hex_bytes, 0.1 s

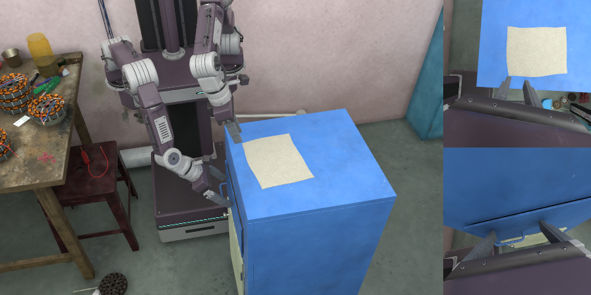R -42 1102 904, 63 77 10, 16 0 -99, 110. L 5 856 918, 29 96 0, 0 -1 -100, 32. Camera 1207, -3 70 71, 100 5 0

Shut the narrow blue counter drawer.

808800807800800800000800800800800800800B4E
